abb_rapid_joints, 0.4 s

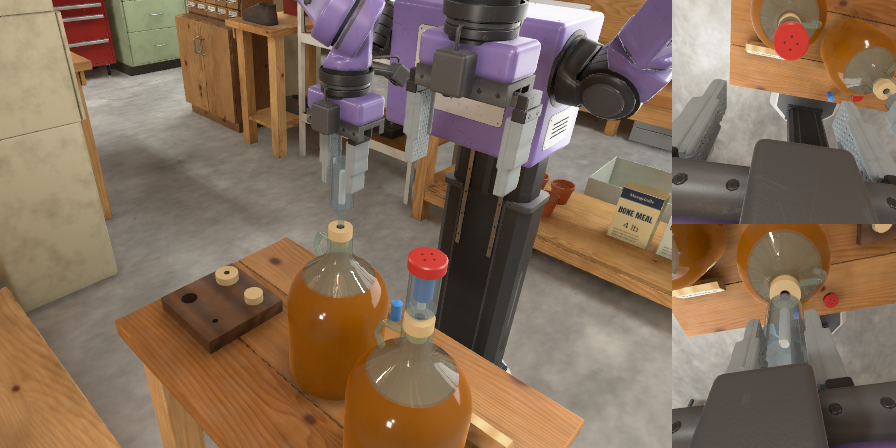R joints 122 4 68 79 97 96 -144, 483 51 373, 0 0 -100, 0 -100 0, 35. L joints 152 28 31 83 -5 -102 55, 530 253 479, 0 0 -100, 0 -100 0, 94. Torso joints 760. Base. Camera 952 490 692, -62 -59 -52, -70 71 2
T_ROB_R: MoveAbsJ [122.1,4.4,68.3,79.0,96.5,96.4,-144.0], vmax, fine, tool0;
T_ROB_R: g_MoveTo 35.3;
T_ROB_L: MoveAbsJ [152.2,28.2,30.9,83.4,-5.3,-101.9,55.1], vmax, fine, tool0;
T_ROB_L: g_MoveTo 94.0;
Set_torso [759.9];
Set_base [0.0,0.0,0.0];

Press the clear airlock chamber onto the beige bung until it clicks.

T_ROB_R: MoveAbsJ [121.6,4.6,68.2,79.6,96.3,95.6,-143.3], vmax, fine, tool0;
T_ROB_R: g_MoveTo 25.3;
Set_base [0.1,0.0,0.0];
